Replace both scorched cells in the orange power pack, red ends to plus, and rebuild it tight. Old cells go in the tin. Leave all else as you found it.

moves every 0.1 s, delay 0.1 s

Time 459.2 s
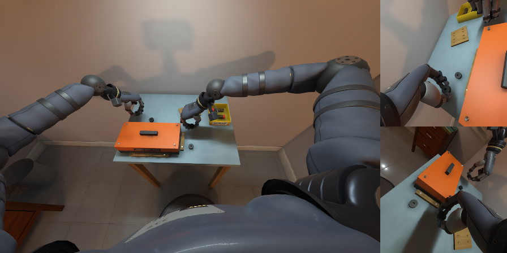C555 R502623337509600501401509490017t515528624i524560626m506561625r490542556l478542551e594549320 L434620358495600494442492419018t515473624i524440626m506441625r490458556l478459551e380568275 E486555

R499475499500461500500e487500507 L499473499500457500500t502483495e496485499
R499475499499460500500e482502509 L498472498500456500500
R498476499499456500500e476499511 L496478493500452500500
R496477500500452500500e465496514 L493485488500447500500
R491483500500450500500e456496515 L490493482500444500500
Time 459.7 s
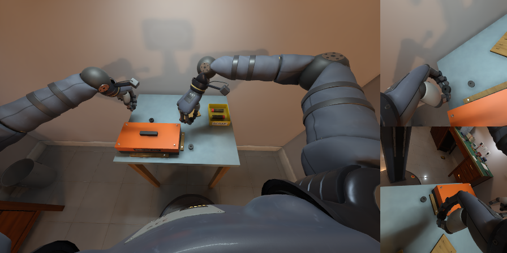C555 R501610337505600507438508422017t515529624i524560626m506561625r490543556l478542551e582548325 L432608355502600493524493403018t515473624i524440626m506441625r490457556l478459551e380561276 E486555

R485490500500449500500e450500514 L487497478500443500500
R481496500500448499500e442499512 L486500476499443500500
R479500501500447499500e441499508 L487501476499443500500e514494516
R479500501501448500500e443499503 L489501478499450500500e512482514
R479500500501449500500e450498499 L491500483499460500500e508477510
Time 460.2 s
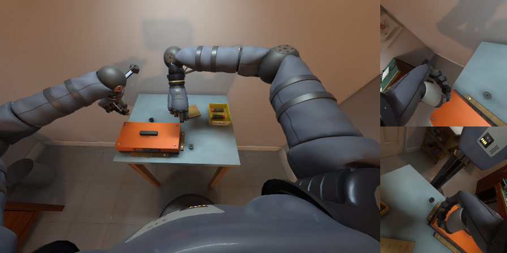C555 R491607337497600507529508405017t515529624i524560626m506561625r490543556l478542551e554548331 L425607344507600499595493469018t515473624i524440626m506441625r490457556l478459551e386559283 E486555

R483500500501456499500e459497497 L495501489498476500500e505484506
R486500500500466499500e470496496 L498500495498491500500e503492503
R492500501500480500500
R497500501500492500500
hold
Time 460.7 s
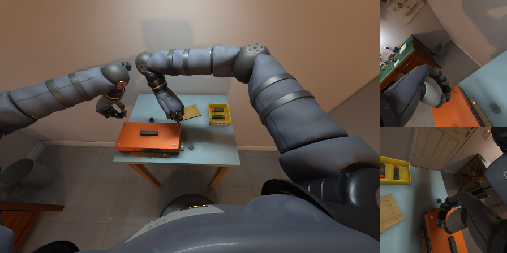C555 R485607338494600505573507432017t515529624i524560626m506561625r490543556l478542551e540546330 L424607341508600500599492490018t515473624i524440626m506441625r490457556l478459551e387554284 E486555

hold
R502505499i498489496 L498505499
R503511498 L496511499e499499499
R502519499 L497518500e501496501
R501524500 L499522500e501498501
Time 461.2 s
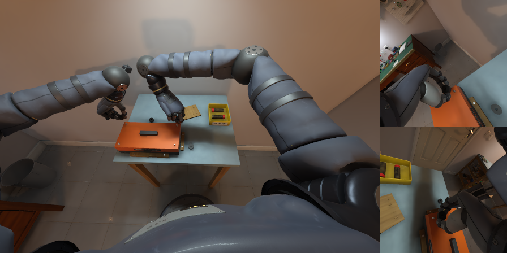C555 R486612338495600505573507432017t515528624i524560626m506561625r490543556l478542551e541549330 L423612341508600499599492490018t515473624i524440626m506441625r490457556l478459551e387554284 E486555

R501521500 L500521500e502500502
R500514500 L500515500e502499502
R500508500 L500507499e501498501
R500505500 L500504499t503483495m499506498
L501502501
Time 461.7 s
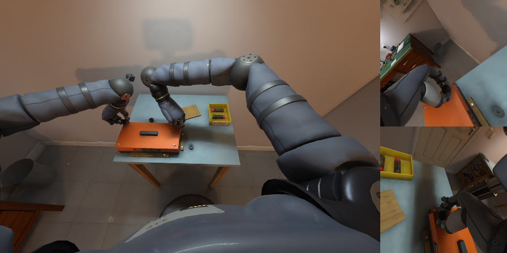C555 R486619338494600505573508432017t515528624i524560626m506561625r490543556l478542551e540553330 L423619341508600499599492490017t515473624i524440626m506441625r490457556l478459551e387553285 E486555

R500500501
R499500501 L500501501
R498500500 L498500500
R499500498 L498500498
R500500498 L499500497
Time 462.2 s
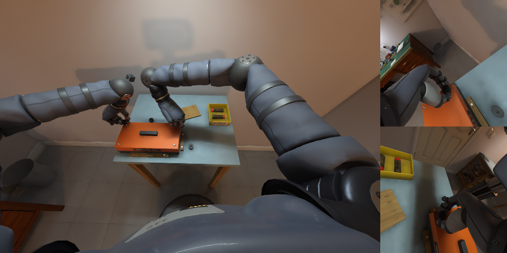C555 R485620338494600505573508432017t515528624i524560626m506561625r490543556l478542551e539553330 L423619341508600499599492490018t516473624i524440626m506441625r490457556l478459551e387554285 E486555

R501500498 L500501498500499500500
R502500499 L501501499
R502500500t501516495m500495498 L502500500
R501500501 L502500501
L500500502
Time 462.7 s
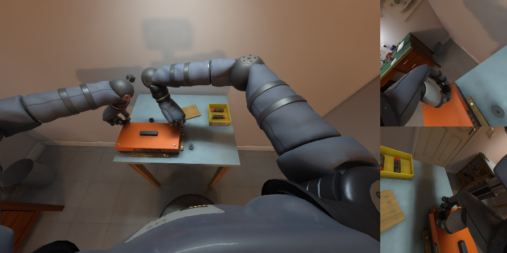C555 R486620338494600505573508432017t514528624i524559626m506561625r490543556l478542551e541553330 L423620341508600499599492491017t516473624i524440626m506441625r490457556l478459551e388554285 E486555

R500501501
L499501500
R499501499 L499501499
R499501499
hold
